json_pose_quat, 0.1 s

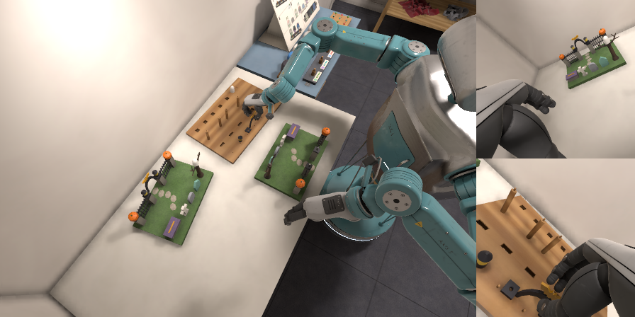R 629 -240 84, 0 0 -100, 80 -60 0, 22, tips 16 28 124, 21 66 125, 4 65 125. L 548 256 323, 0 0 -100, -100 0 0, 96, tips 15 12 123, 21 -106 124, 4 -106 125. Base. Camera 729 392 941, -2 -45 -89, -100 9 -2
{"right": {"position": [0.629, -0.240, 0.084], "rotation": [0.002, -0.895, -0.446, 0.001], "gripper": 0.022, "thumb": [0.016, 0.028, 0.124], "index": [0.021, 0.066, 0.125], "middle": [0.004, 0.065, 0.125]}, "left": {"position": [0.548, 0.256, 0.323], "rotation": [0.000, -0.707, 0.707, 0.000], "gripper": 0.096, "thumb": [0.015, 0.012, 0.123], "index": [0.021, -0.106, 0.124], "middle": [0.004, -0.106, 0.125]}, "base": [0.000, 0.000, 0.000]}

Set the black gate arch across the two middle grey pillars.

{"right": {"position": [0.629, -0.240, 0.071], "rotation": [0.003, -0.895, -0.446, 0.002], "gripper": 0.016, "thumb": [0.016, 0.030, 0.124], "index": [0.021, 0.062, 0.125], "middle": [0.004, 0.060, 0.125]}, "left": {"position": [0.548, 0.257, 0.323]}}
